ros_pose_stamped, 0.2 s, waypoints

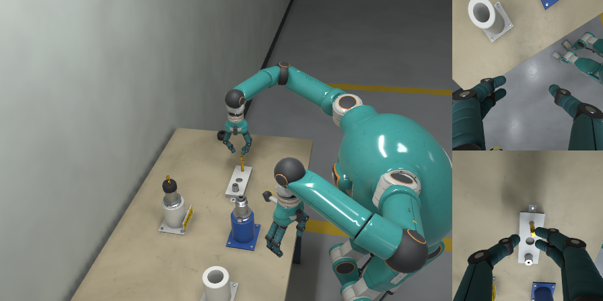R 494 -277 126, 0 0 -100, -98 20 0, 23, tips 0 -21 146, 12 20 147, -12 20 147. L 406 345 272, 0 0 -100, -80 -60 0, 70, tips 0 44 146, 12 -43 147, -12 -43 147. Base. Camera 553 1118 1163, -1 -80 -60, -100 6 -7
right_pose: {position: {x: 0.4939, y: -0.2767, z: 0.1261}, orientation: {x: 0.633, y: -0.774, z: 0.001, w: 0.003}}
right_gripper: {position: 0.0234}
right_thumb: {thumb_x: 0.0000, thumb_y: -0.0209, thumb_z: 0.1457}
right_index: {index_x: 0.0115, index_y: 0.0197, index_z: 0.1465}
right_middle: {middle_x: -0.0115, middle_y: 0.0196, middle_z: 0.1468}
left_pose: {position: {x: 0.4055, y: 0.3454, z: 0.2721}, orientation: {x: -0.894, y: 0.448, z: 0.000, w: 0.002}}
left_gripper: {position: 0.0704}
left_thumb: {thumb_x: 0.0000, thumb_y: 0.0442, thumb_z: 0.1455}
left_index: {index_x: 0.0115, index_y: -0.0431, index_z: 0.1469}
left_middle: {middle_x: -0.0115, middle_y: -0.0435, middle_z: 0.1466}
base: {forward: 0.0000, left: 0.0000, turn_left: 0.000}

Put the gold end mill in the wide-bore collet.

right_pose: {position: {x: 0.4901, y: -0.2734, z: 0.1171}, orientation: {x: 0.633, y: -0.774, z: 0.001, w: 0.003}}
right_gripper: {position: 0.0126}
right_thumb: {thumb_x: 0.0000, thumb_y: -0.0149, thumb_z: 0.1457}
right_index: {index_x: 0.0115, index_y: 0.0147, index_z: 0.1465}
right_middle: {middle_x: -0.0115, middle_y: 0.0146, middle_z: 0.1468}
left_pose: {position: {x: 0.4055, y: 0.3455, z: 0.2720}, orientation: {x: -0.894, y: 0.448, z: 0.001, w: 0.002}}
left_gripper: {position: 0.0707}
left_thumb: {thumb_x: 0.0000, thumb_y: 0.0439, thumb_z: 0.1453}
left_index: {index_x: 0.0115, index_y: -0.0430, index_z: 0.1470}
left_middle: {middle_x: -0.0115, middle_y: -0.0435, middle_z: 0.1465}
